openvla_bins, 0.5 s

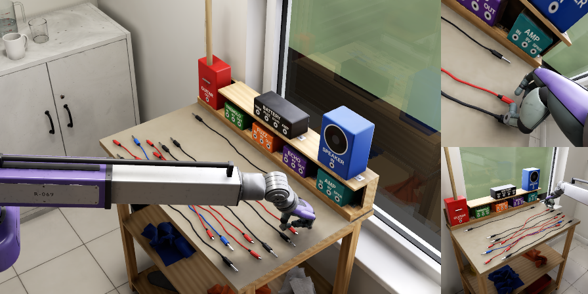R 214 236 1655, -11 80 58, 88 -20 43, 5, tips 17 30 104, 18 65 105, 6 36 87, -9 31 78, -19 32 71. Base. Camera 2053, 0 -80 -61

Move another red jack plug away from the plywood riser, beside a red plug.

126 140 142 128 128 128 14 128 128 128 128 128 128 128 128 128 128 128 128 128 128 128 128 128 128
